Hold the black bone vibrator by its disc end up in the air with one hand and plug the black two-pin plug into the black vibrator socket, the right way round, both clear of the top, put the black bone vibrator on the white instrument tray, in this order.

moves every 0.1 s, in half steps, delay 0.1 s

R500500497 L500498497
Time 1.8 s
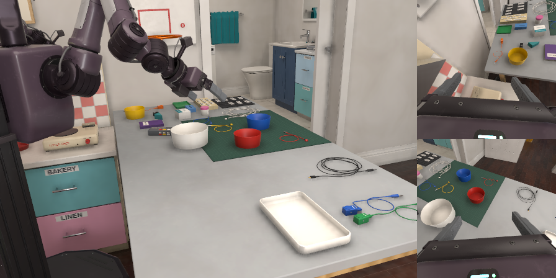C520 R496557492560563549570489429110e427469508 L347551657556565552543531415110e246536596

B501496495
B504484483
B507470468
B509457454
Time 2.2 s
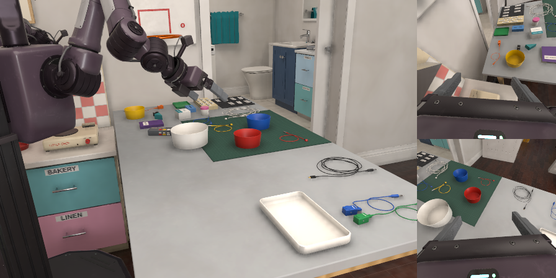C520 R498556486562563547567489427110e430469505 L355551657558565549540530413110e251536598

B511448444
R503502495 B511445441
B511446442
B510452449
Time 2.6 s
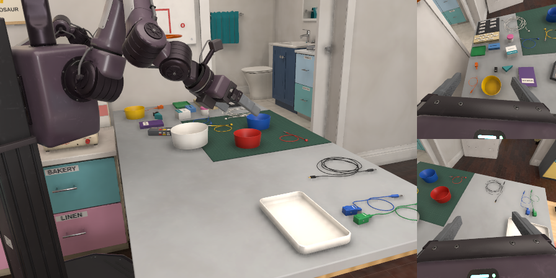C520 R517558451568563536554490416110e450469484 L405551644565565539524531408110e288536605

B508463460
B505476473
hold
hold
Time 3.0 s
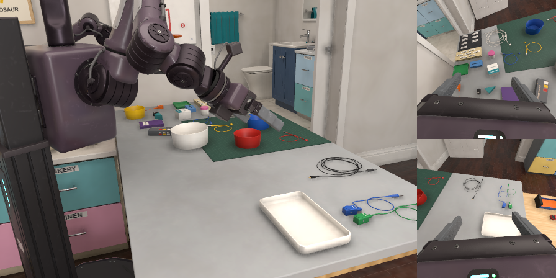C520 R524558427572563529544490411110e462468465 L434551631569565532514531406110e317536605

hold
hold
hold
hold
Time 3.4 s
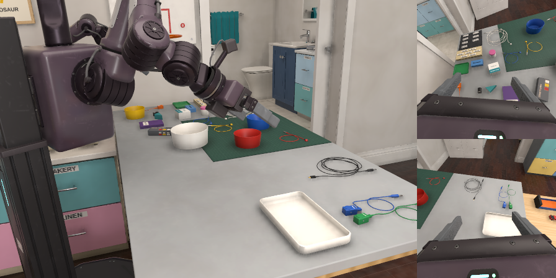C520 R522557429572563528545489411110e462469465 L431551633569565532515530406110e317536605

L500498497
hold
hold
hold
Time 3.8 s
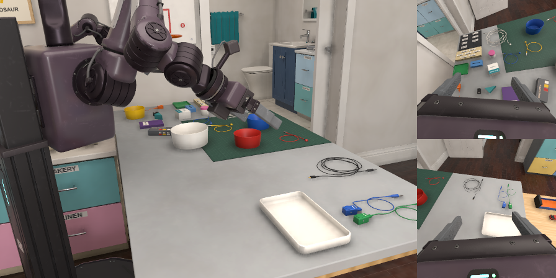C520 R523557429572563529545489411110e462469465 L432551632569565532515531406110e318536605

R503502500499500502460 L500502500497496500460
R506504502500502503460 L499504502491492499460
R508506506499502504460 L500510507484484498460
R510510510497502508500 L499514512477476498500
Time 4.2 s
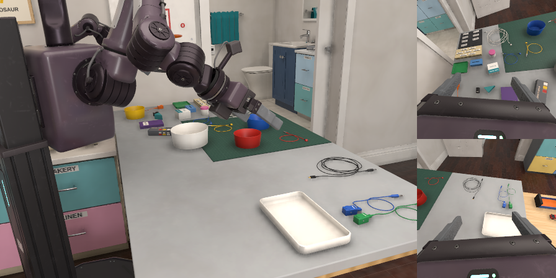C520 R524558429571564528544490411110e463469466 L432552633568566532519526405109e318536606

R517514514497504510460 L500520514470470498460
R523516516498506513460 L500526517463462496460
R528518520498506516460 L500528517461458497460
R530522524497506518466 L500528517458456497467
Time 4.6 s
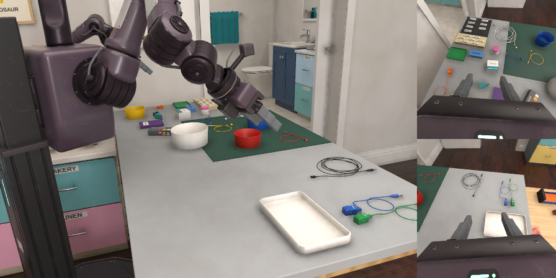C520 R528561433566571524542492410057e465471473 L432557637561573531544501410051e323536608

R533524526497506518500 L500530517458454497500
R533524526496508519500e512516525 L500530517461454497500e526492511
R533524526496508519500e512522542 L499528519462452498500e523482509
R531524525496508519500e518532544 L497526518464450499500e523478509
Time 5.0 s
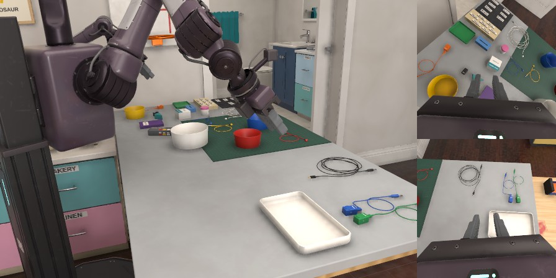C520 R536567439556581519538496408030e468475482 L433564641553580527571475435025e329536611

R532526528496506519500e516528536 L499528519466450500500e526476508
R533524526496506519500 L502528518466450500500e529476508
R533524526496508519500 L500528517467448501500e527474507
R533522526497508518500 L497528518470446501500e528470505
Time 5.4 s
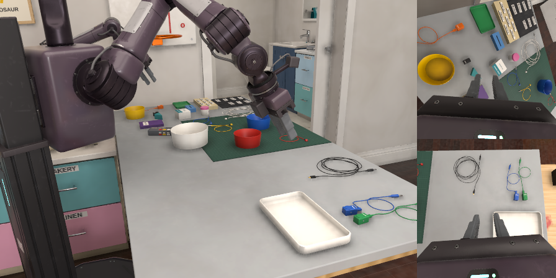C520 R543573446544589514533498406030e472481490 L433571646544587522589462476025e334531613

R533522526497506518500 L499526519472446502500e529466504
R531524525496506519500 L500528517472446502500e532468503
R531524525496508519500 L500528517473446503500e538466502
R532522528496508519500 L498528516475444504500e540466502
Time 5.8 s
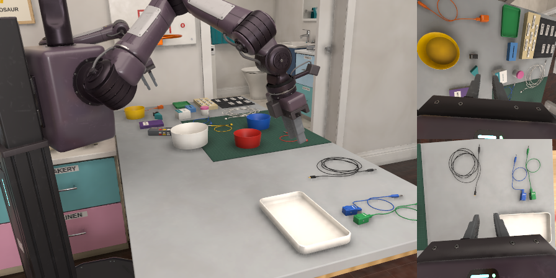C520 R551578452530595509528500404030e477485492 L433578650534592518590463523025e339524614

R532522528496508519500 L498526516475444504500e542468500
R531524525496506519500 L498528516477444505500e547470499
R530526524496506519500 L498528513479442505500e546482501
R530528524497508518500 L497530510481442506500e547496504
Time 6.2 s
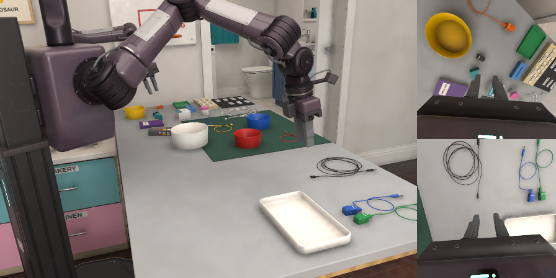C520 R558584458516599504523500403030e483490490 L433585654523596513571474565025e348517614

R527530524497508518500 L497534508481442509500e550496501
R525534523498506520500 L497534505484442508500e553498501
R522536521498506520500 L497532508486442510500e552506500
R517538517497508518500 L495532507486440510500e554506499
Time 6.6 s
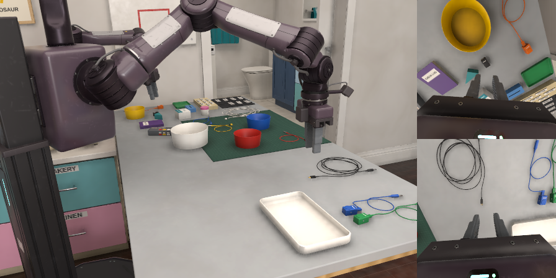C520 R565592464500600501517501401030e492496484 L432592656513599508536488593025e358516614

R514534515497506515500 L497532505489442509500e556504498
R512528511498504513500 L497530505490446510500
R509524509497504510500 L495524504493454510500
R505518506499504509500 L496520502495464507500
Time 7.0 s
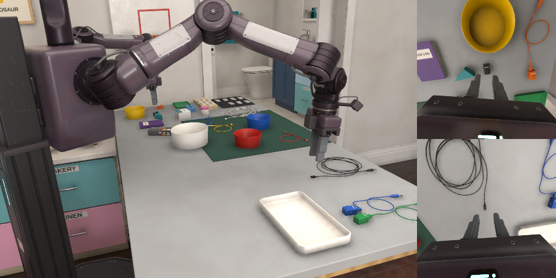C520 R568599467488599499512500401030e500504476 L432599658503600502494498600025e368517614

R502510504 L496514502497476505500
R500504503499502502500 L497506500498486503500e526502494
R499500502 L497502500
L497500500500498500500
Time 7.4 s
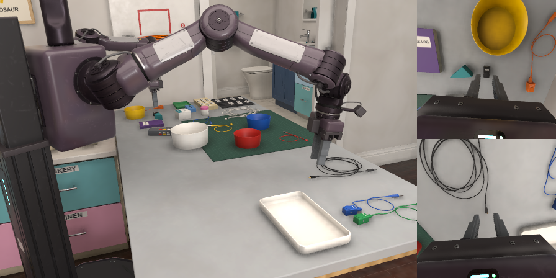C520 R569602468485599498510499401030e502508473 L432602658499600500478500597025e374519614

hold
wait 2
L497498498
R494498501
hold
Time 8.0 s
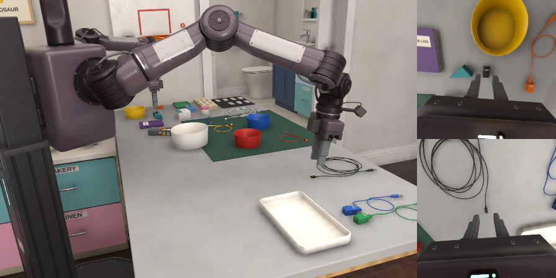C520 R569602468485599498510499401030e502509473 L432602658499600500477500597025e374519614

R496496499
hold
hold
hold
R496506499500500500490 L498506499
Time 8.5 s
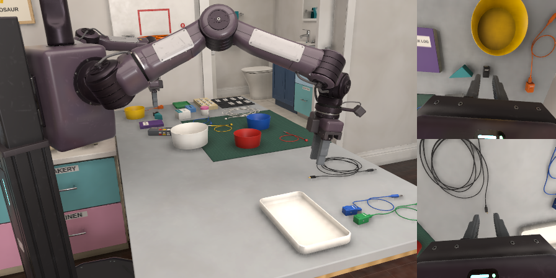C520 R569602468485599498510500401030e502508473 L432602658499600500477500597025e374519614

R496516499 L498516499
R493532500 L498528499500498497500
R493542500502502501500 L498534499
R494540501 L497534498
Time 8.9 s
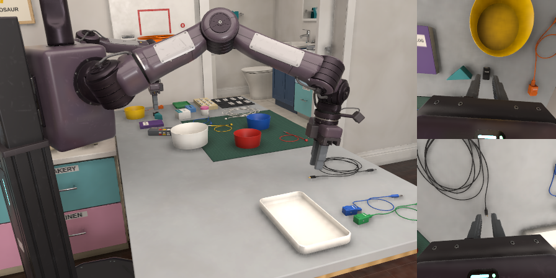C520 R568607468485599498510500401020e503510474 L432607658500600500476500597025e374521614

R496532499 L500526497
R497522498 L497518498
R497514498 L497514498
L498508499
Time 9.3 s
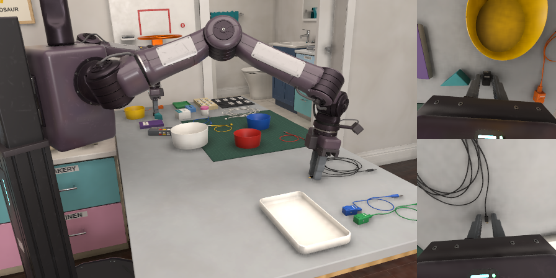C520 R568614468484599499510500400020e504515474 L432612658500600500476500597025e374524615

R497504500
hold
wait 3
L497496498
hold
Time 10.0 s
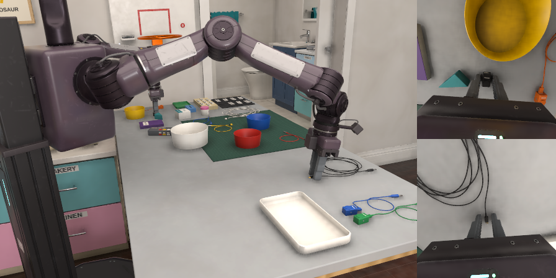C520 R568614468484599498510500400021e505515474 L432613658500600500477500597025e374525615

hold
hold
R497500500 L499500502500508500500
L499500504500518500500
L500498507502528501500
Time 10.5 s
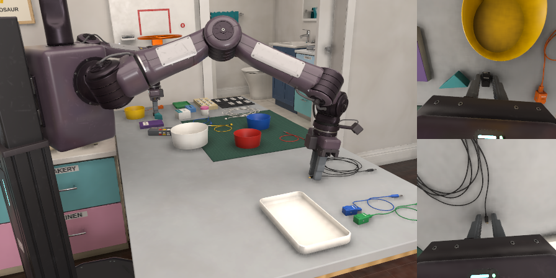C520 R568614468484599498509500400021e505515474 L432613659500600500481500598025e374525615

L497498510502538501500
R500502500 L499498512500548500500
L502498511501556498500e525494493
L503500510501560498500e523490492
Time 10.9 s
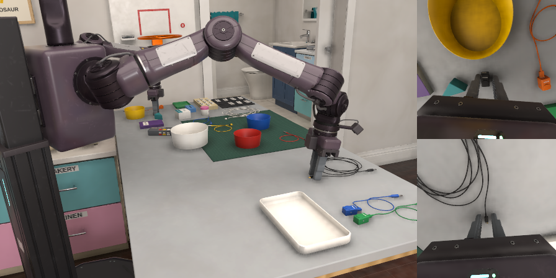C520 R568614468484599498509500400020e505515474 L432613661500600500513500599025e376524614

R497502500501500498500 L506498509500562500500e526498491
L506498509500562500500e529510494
L507500507500562500500e526514494
L507500507500564500500e527512492
